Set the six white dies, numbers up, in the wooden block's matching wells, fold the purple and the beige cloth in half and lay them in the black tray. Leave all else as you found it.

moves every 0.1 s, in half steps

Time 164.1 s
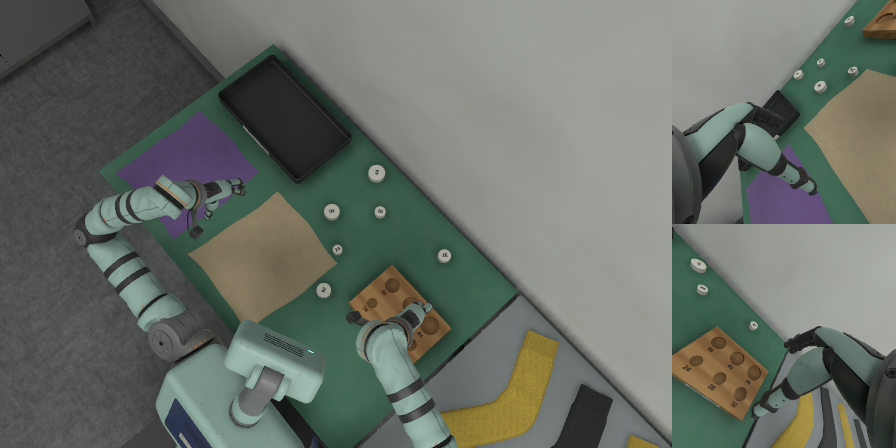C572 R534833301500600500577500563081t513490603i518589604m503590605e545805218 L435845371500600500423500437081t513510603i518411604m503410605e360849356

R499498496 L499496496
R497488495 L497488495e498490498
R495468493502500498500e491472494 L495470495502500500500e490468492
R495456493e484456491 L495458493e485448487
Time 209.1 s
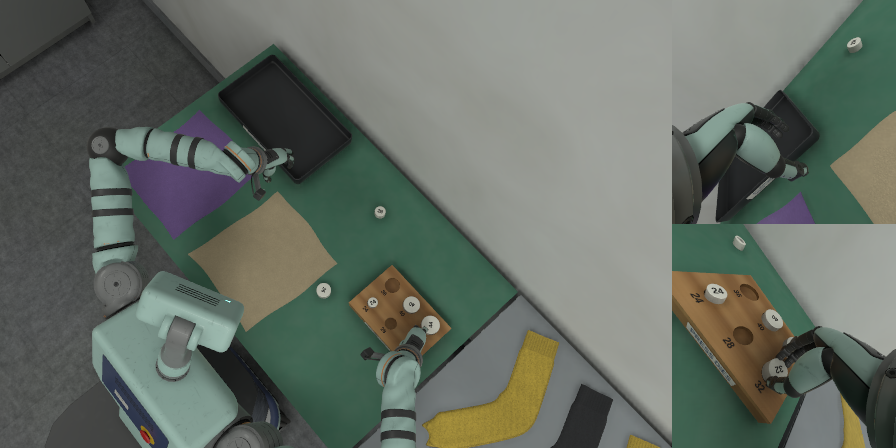C572 R542879296500600500560500580025t513522604i519559605m503559605e517822204 L463866401500600500424500435051t513492605i518430605m503429605e371824397

R498504498
R498504498
hold
hold
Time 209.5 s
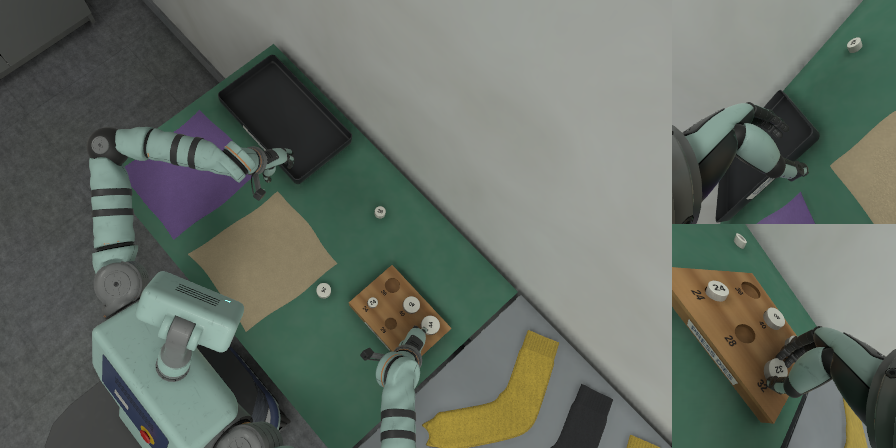C572 R542880296500600500560500580025t513522604i519559605m503559605e518822204 L463866401500600500424500435051t513492605i518430605m503429605e371824397

hold
Rt501510497i499492498m501497499
Rt499500500i500499500m500499500
Rt500499500i500501500m500501500
Rt500499500i500502500m500502500
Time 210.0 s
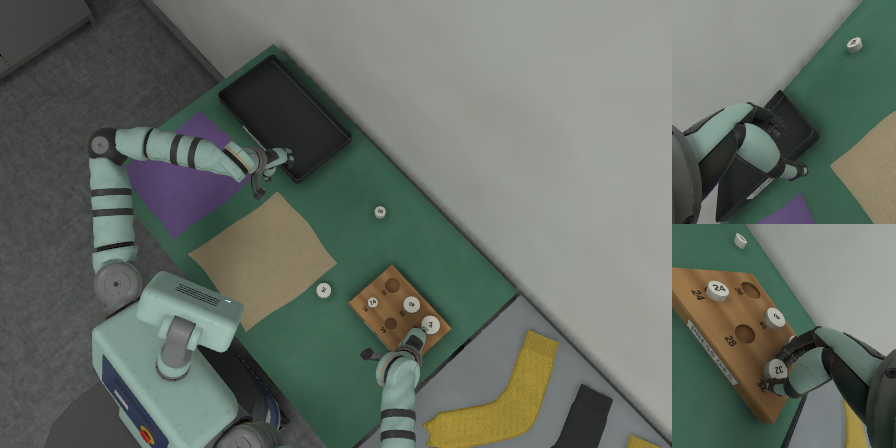C572 R542880296500600500560500580029t512519604i519560606m503560605e518822204 L463866401500600500424500435051t513492605i518430605m503429605e371824397

Rt500499500i500503500m500503500
Rt500498500i500503500m500503500
Rt500494500i500505500m500505500
Rt500495500i499503500m500503500
Rm500501500
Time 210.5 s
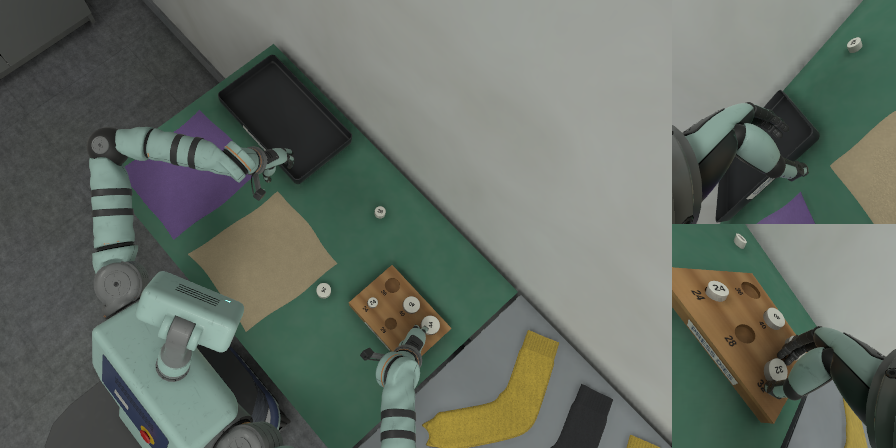C572 R542880296500600500560500580037t512515604i518565606m503565605e518822204 L463866401500600500424500435051t513492605i518430605m503429605e371824397

hold
hold
hold
R494472501500498500500
R487450507500494500500t500497500i500502499m500503500
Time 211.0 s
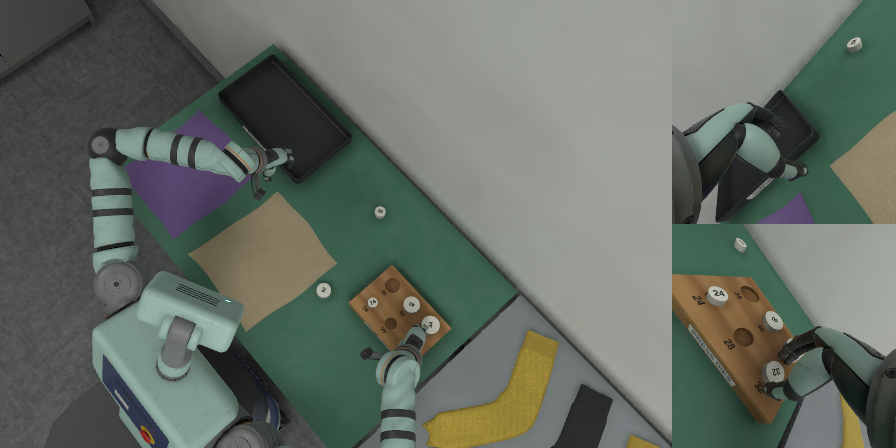C572 R541876296500600500559500580038t512514604i518565606m503564605e517821204 L463866401500600500424500435051t513492605i518430605m503429605e371824397

R464456523500484500500t500494500i500506499m500506500e502480518
R439472541500474500500i500505500
R424484550500468500500
R420494550500464500500
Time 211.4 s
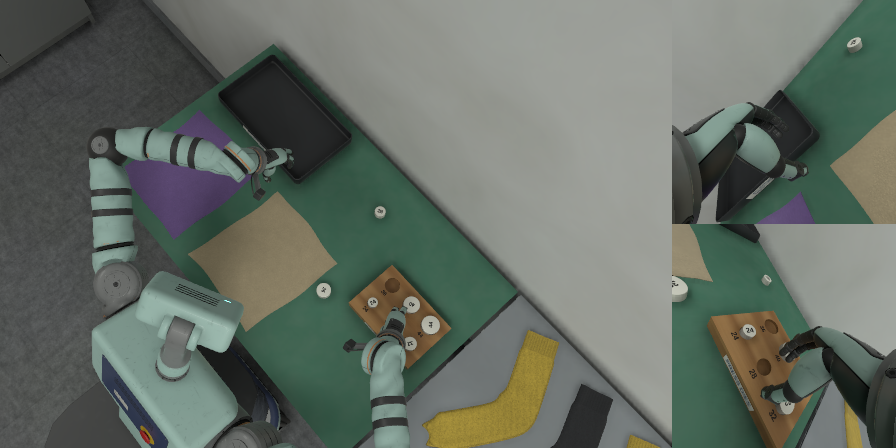C572 R528871305500600500542500591049t512508604i518570605m503570605e518818209 L463866401500600500424500435051t513492605i518430605m503429605e371824397

R420498550500464502500
R420498550500464502500
R419496553500464500500e510480563
R419498553500464500500e507478568
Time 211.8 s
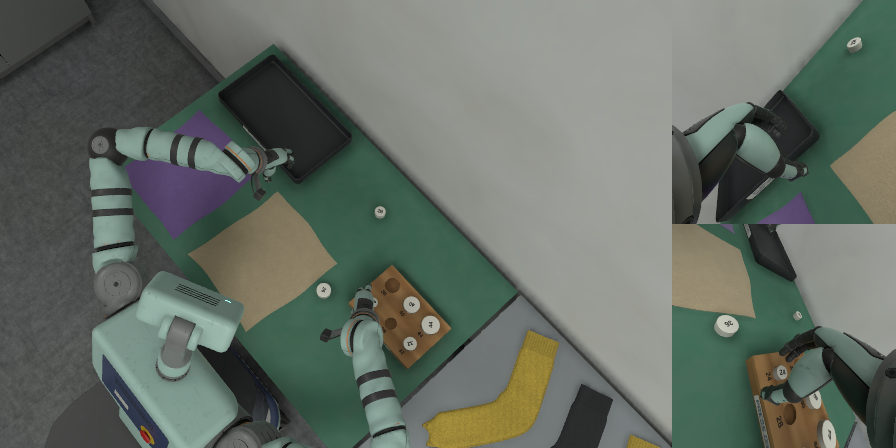C572 R513871315500600499519500598050t512508604i518570605m503570605e521814220 L463866401500600500424500435051t513492605i518430605m503429605e371824397

R419498553502464502500
R420500550502464502500
R427512545500468502500
R437526541500472502500
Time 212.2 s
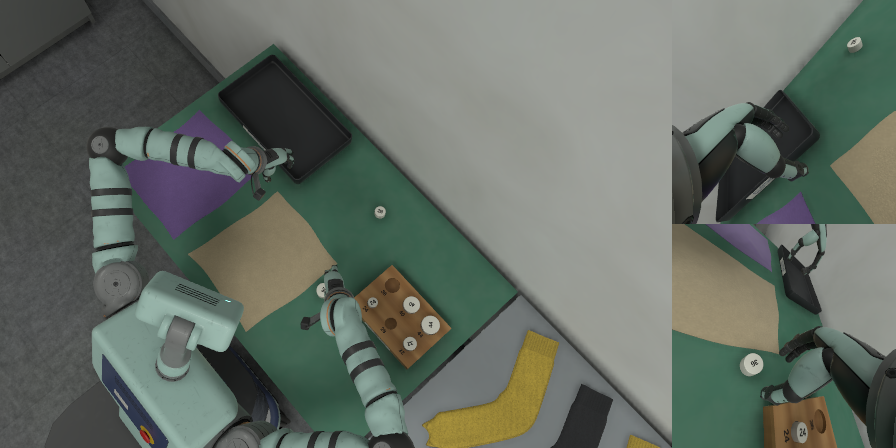C572 R494873327500600499491501600050t512508604i518570605m503570605e521811235 L463866401500600500424500435051t513492605i518430605m503429605e371824396

R460536524502482502500
R483536507
R496522499
hold
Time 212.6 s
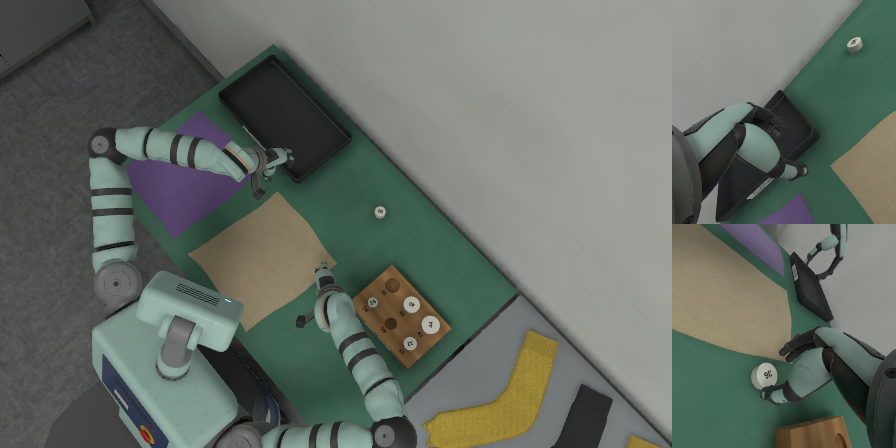C572 R491880330500600500486500599050t512508604i518570605m503570605e523814242 L463866401500600500424500435051t513492605i518430605m503429605e371824396

hold
hold
R500512498
R500526498t501504500i500497500m500498500
R500528500t501510500i500492500m500492500
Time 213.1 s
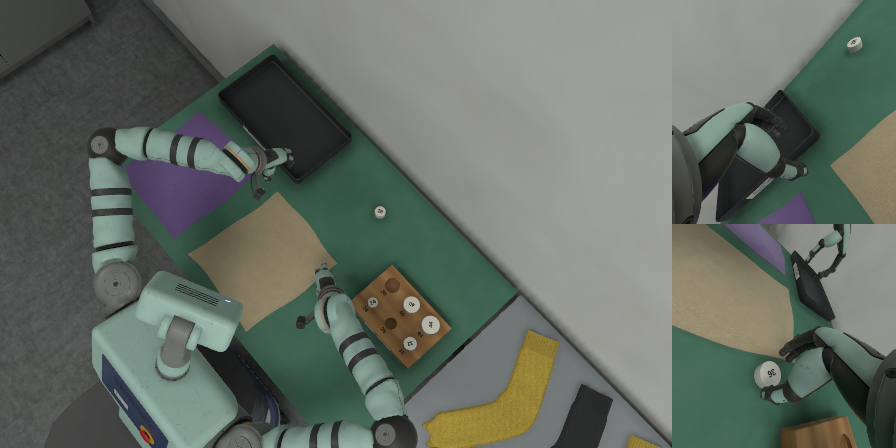C572 R491883330500600500486500599049t512509604i518570605m503570605e523816242 L463866401500600500424500435051t513492605i518430605m503429605e371824396

R498522500t500513500i500488500m500488500e503508514
R498510498t500507500i500492500m500492500
Rt500506499i500496499m500499500
Rt501515496i500491498m500498499
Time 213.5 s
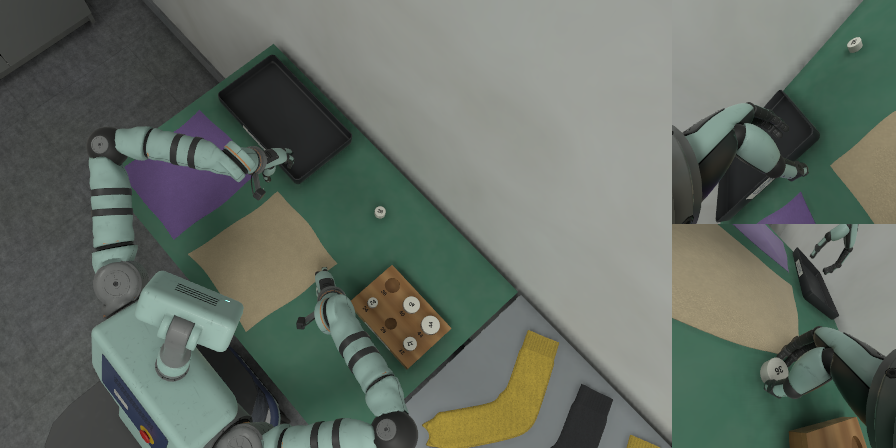C572 R491886330500600500486500599031t513517605i518561606m503561605e524816244 L463866401500600500424500435051t513492605i518430605m503429605e371824396

Rt503525492i499485496m501494498
Rt503524492i499484495
Rt503524492i499482495m501491498
R500494498
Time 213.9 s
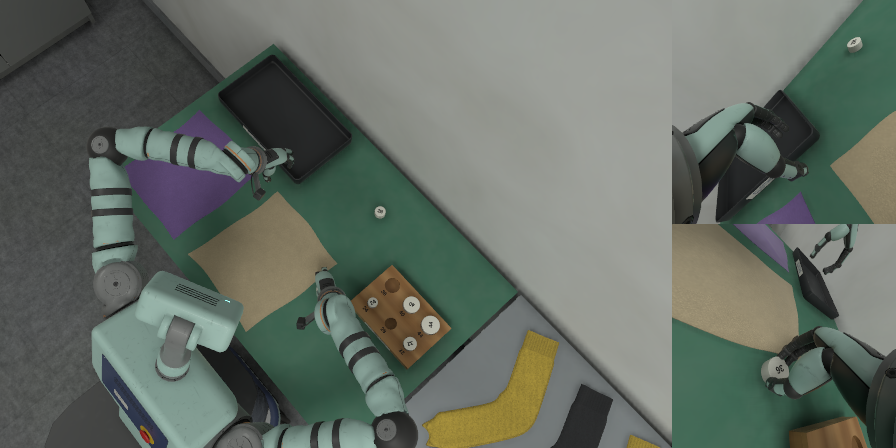C572 R491886330500600500486500599028t513521604i518561605m504561605e524816244 L463866401500600500424500435051t513492605i518430605m503429605e371824396

R500472498
R502446498i499482495m500491497
R512432498500508500500
R526434499500516500500t502523493i499483496m500492498
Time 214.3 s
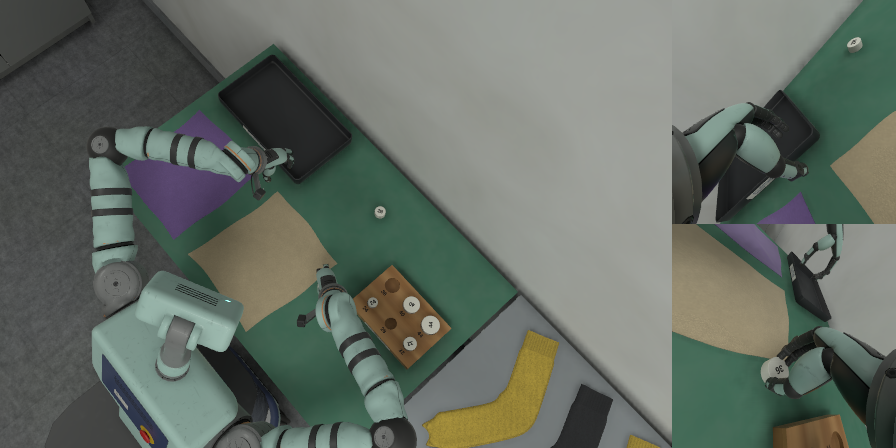C572 R492878330500600501487499599028t513520604i518561605m503561605e522813241 L463866401500600500424500435051t513492605i518430605m503429605e371824396

R547458501500526500500
R562484502498534500500t502522493i500484496m500493498
R567496501500536498500t502521494i500485496
R567498501500536498500t502519495i499486496m500494498
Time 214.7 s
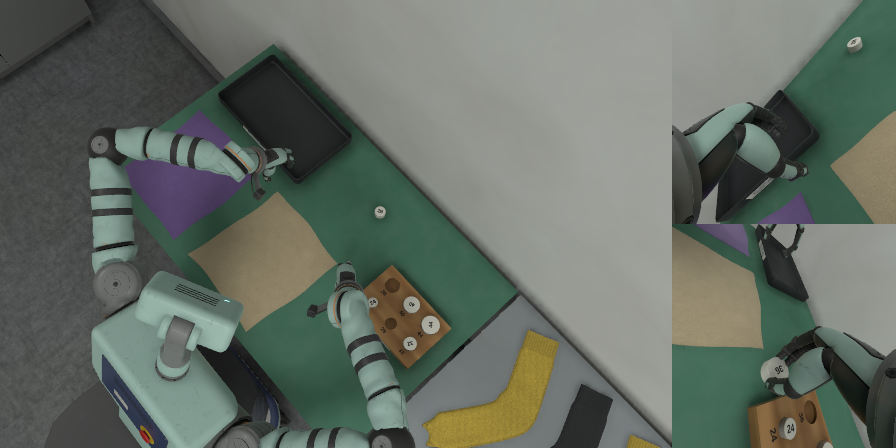C572 R505872331500600500511500599028t513520604i518560605m503560605e521811237 L463866401500600500424500435051t513492605i518430605m503429605e371824396

R565496501500538500500t502518495i499487496e498496502
R565496501500538498500t502517495i499488497m501495498e497494507
R565498501500536498500e500500510
R565500501500536498500t502519495i499487497e501502514
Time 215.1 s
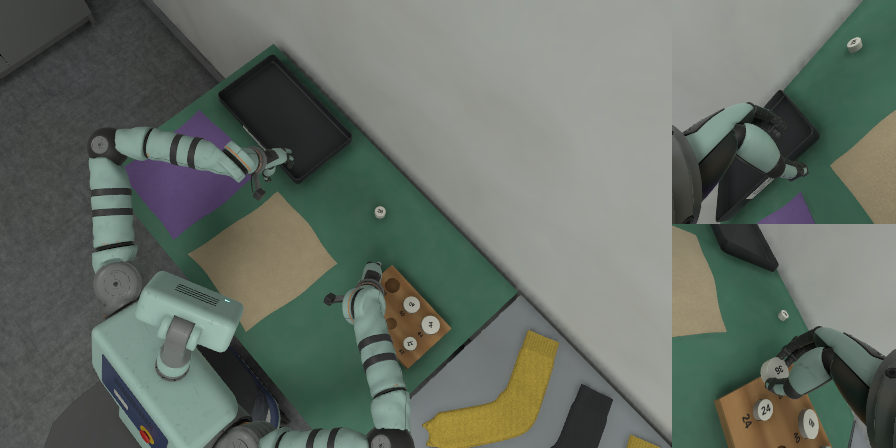C572 R519872331499600500538501592028t513519604i518560605m503560605e521811238 L463866401500600500424500435051t513492605i518430605m503429605e371824396

R565500501500536498500t502521494i499486496m500494498
R561504500502534498500t502523493i499485496m500493498
R541518500502524498500
R520530498500512498500
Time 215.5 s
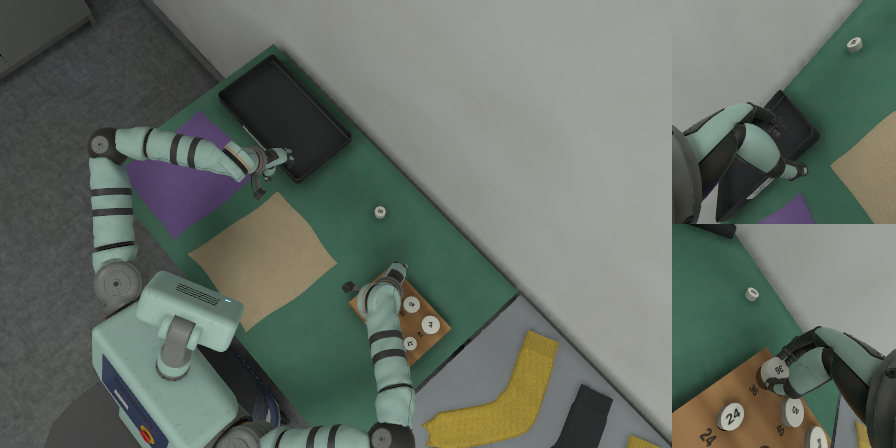C572 R532874332499600500559500581028t513520604i518560605m503560605e521811240 L463866401500600500424500435051t513492605i518430605m503429605e371824396

R508520498500506498500t502522493
hold
R498498498
hold
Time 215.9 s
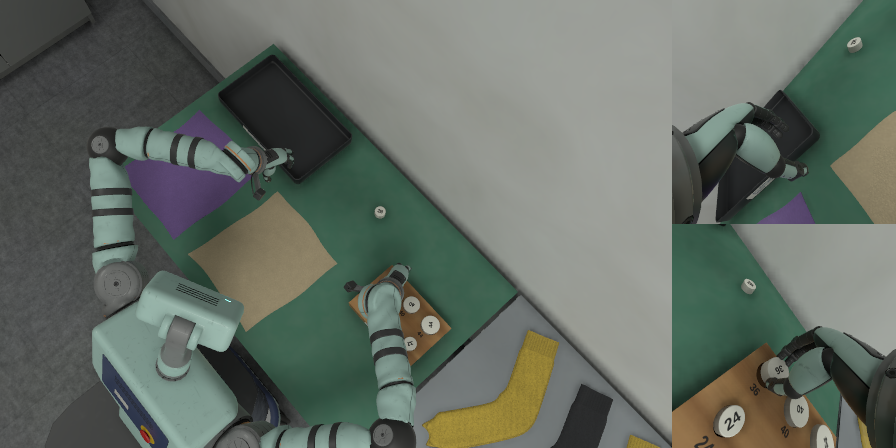C572 R533877332500600500561500579028t513520604i518560605m503560605e522812241 L463866401500600500424500435051t513492605i518430605m503429605e371824396

hold
R497500496
R497502496
R497504496
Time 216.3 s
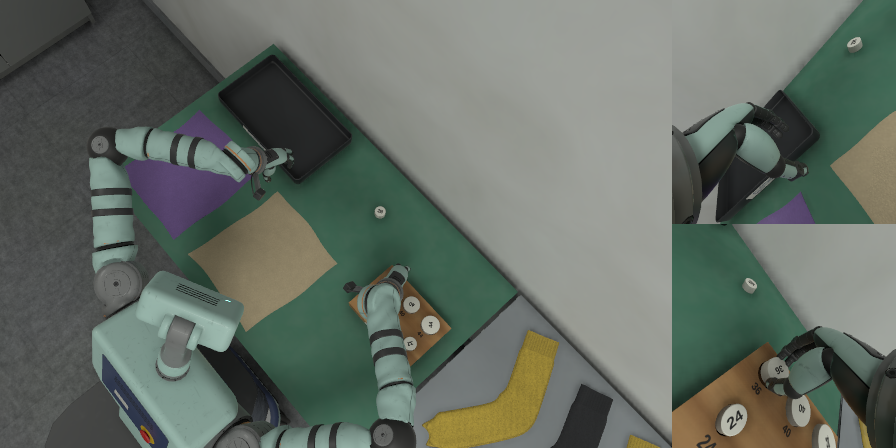C572 R533878332500600500561500579028t513520604i518560605m503560605e522813241 L463866401500600500424500435051t513492605i518430605m503429605e371824396

R498504498
R498504498t502521494
R500504498
R500504498
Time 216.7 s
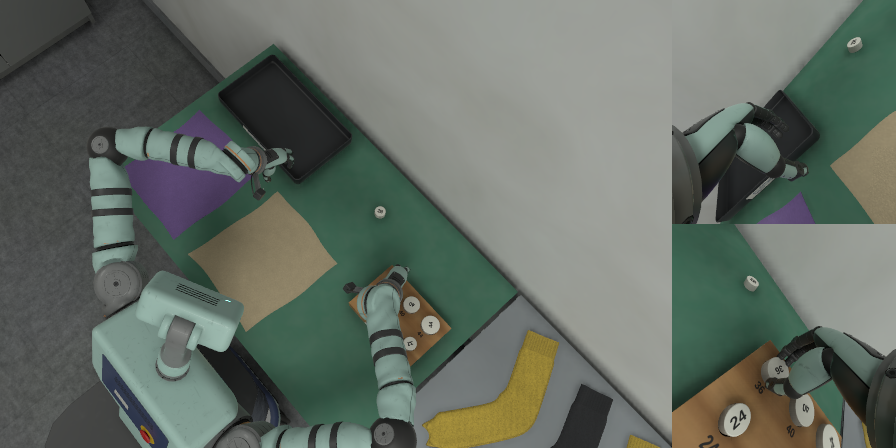C572 R533879332500600500561500579028t513520604i518560605m503560605e522813241 L463866401500600500424500435051t513492605i518430605m503429605e371824396

R500504498
hold
R498498498
hold
hold
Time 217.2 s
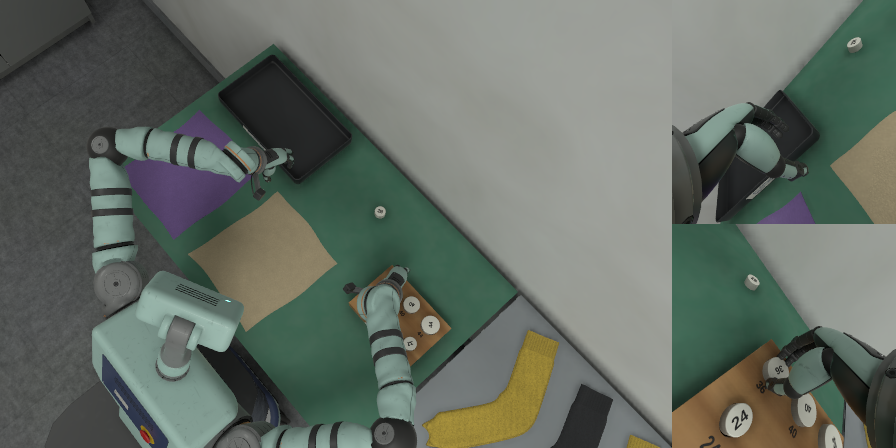C572 R533880332500600500561500579028t513520604i518560605m503560605e523814241 L463866401500600500424500435051t513492605i518430605m503429605e371824396

Rt501515496i500490498m500496499
Rt500505499i500496499m500498499
Rt500499500i500501500m500501500
Rt500499500i500501500m500501500
Rt500499500i500502500m500502500
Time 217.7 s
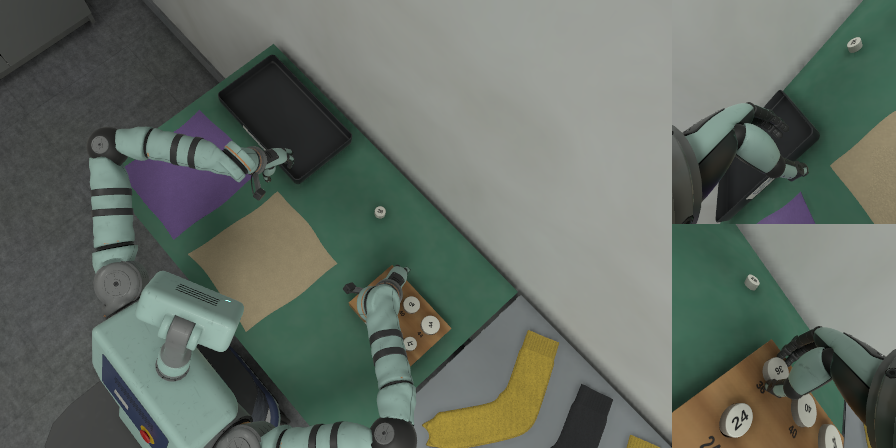C572 R533880332500600500561500579032t512517604i518562605m503562605e523814241 L463866401500600500424500435051t513492605i518430605m503429605e371824396

Rt500498500i500502500m500503500
Rt500494500i500506500m500505500
Ri500505500
Rt500496500i500502500
hold
